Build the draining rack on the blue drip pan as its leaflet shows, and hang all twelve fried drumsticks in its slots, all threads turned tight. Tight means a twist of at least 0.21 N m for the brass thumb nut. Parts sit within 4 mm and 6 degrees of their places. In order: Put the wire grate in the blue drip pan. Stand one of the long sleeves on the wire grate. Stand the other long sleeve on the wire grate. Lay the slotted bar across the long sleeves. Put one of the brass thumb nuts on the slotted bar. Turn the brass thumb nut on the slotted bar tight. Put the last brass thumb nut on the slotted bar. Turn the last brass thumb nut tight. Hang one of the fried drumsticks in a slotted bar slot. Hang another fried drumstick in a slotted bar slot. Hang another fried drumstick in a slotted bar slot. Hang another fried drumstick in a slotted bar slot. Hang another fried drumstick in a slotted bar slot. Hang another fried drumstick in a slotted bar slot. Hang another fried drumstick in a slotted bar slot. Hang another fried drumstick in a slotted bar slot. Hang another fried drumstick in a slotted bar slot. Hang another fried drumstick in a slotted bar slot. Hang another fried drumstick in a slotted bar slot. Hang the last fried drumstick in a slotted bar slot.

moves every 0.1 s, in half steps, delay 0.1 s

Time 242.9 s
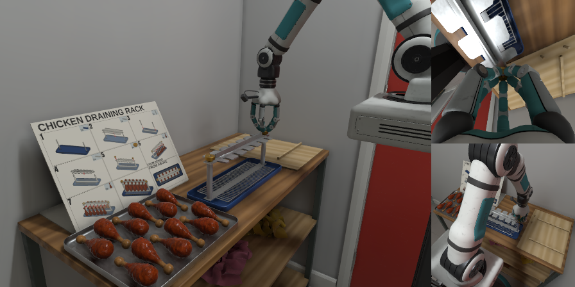C518 R548572528500600500561500579017t500484647i515495647m509513646r490514646l484496647e596432484

R503508500500606500500m501500500
R501508498501604498500l502496500
R501508498500604500500
R502508501500604500500t500499500
R503506500500602500500m497501500l502495500
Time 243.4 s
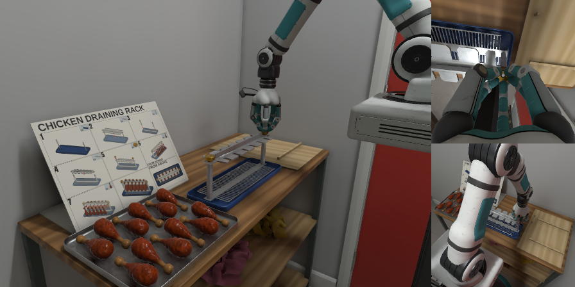C518 R548572528500600500599500485018t500484647i515495646m511512646r491515646l484496646e596432484

R503506500500592500500i501501500r499498500
R503508500500572500500m498502500l501495500
R503508500500540500500
Ri502503501r498497501
R503506500500504500500m497501501
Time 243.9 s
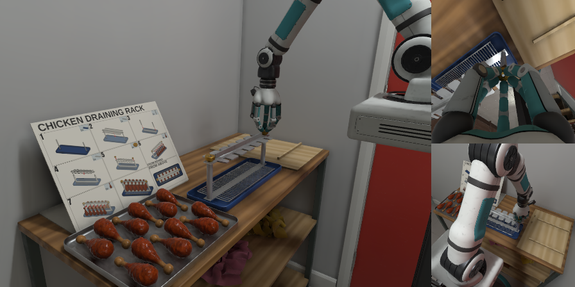C518 R548572528500600500584500446018t500483647i515494646m510514646r492514646l485493646e596432484

Ri502503501r497497501
Rl500501501
R500504500t500498500i504500500m501503500r495500500l497502500
R500496500t500494500i505497500m504507500r492504500l493501500
R500490500500496500500t500491500i507495500m507511500r489508500l488500500
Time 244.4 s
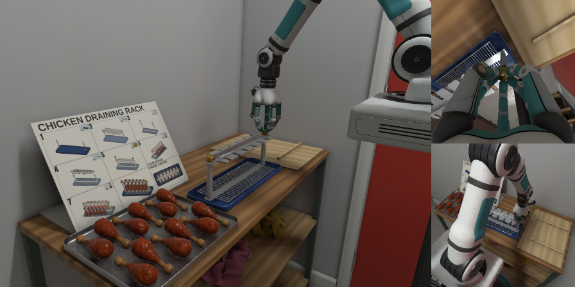C518 R548572528500600500584500446021t500481647i519496647m510515646r488513646l483492646e596432483

R503490500500476500500t500493500i506496500m506508500r495508500l491500500
R503494500500452500500m504503500r499505500l495500500
R503498500500430500500r502502500l499500500
R503498500499414502500m500499500
R503500500499408502500
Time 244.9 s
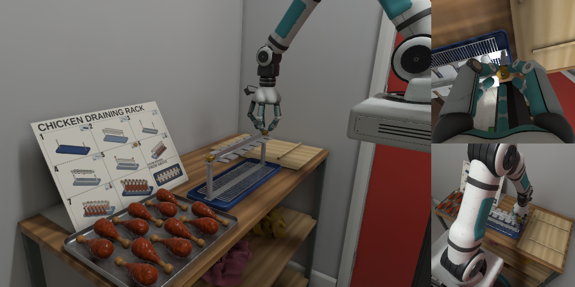C518 R548571528500600500600500494037t500474647i525492647m516522646r484521646l475492647e597431483

R503498500500412500500
R503498500500422500500
R503502500500438500500
R503510500500468500500
R502514501
